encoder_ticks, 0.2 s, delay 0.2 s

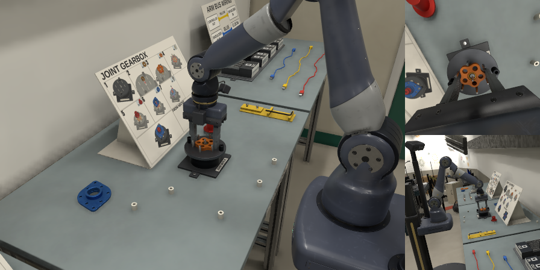R joints 7 31 97 0 53 84, 467 -49 71, 0 0 -100, -100 1 0, 57. Torso joints 489. Base. Camera 129 710 584, 36 -78 -51, -91 -41 0
2125,2398,3147,2045,2648,3002,57,489,0,0,2048

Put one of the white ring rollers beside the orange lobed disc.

2125,2393,3143,2045,2656,3003,71,489,0,0,2048
